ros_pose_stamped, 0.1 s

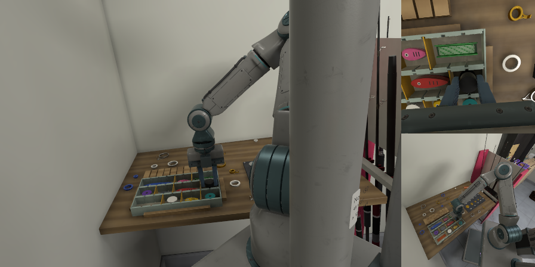R 427 -92 36, -1 0 -100, -60 -80 0, 31. Base. Camera -170 331 485, 77 -53 -35, -60 -79 -12
pose: {position: {x: 0.4271, y: -0.0917, z: 0.0357}, orientation: {x: 0.949, y: -0.315, z: -0.002, w: 0.001}}
gripper: {position: 0.0308}
base: {forward: 0.0000, left: 0.0000, turn_left: 0.000}

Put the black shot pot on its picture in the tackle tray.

pose: {position: {x: 0.4267, y: -0.0917, z: 0.0243}, orientation: {x: 0.949, y: -0.315, z: -0.002, w: 0.001}}
gripper: {position: 0.0287}
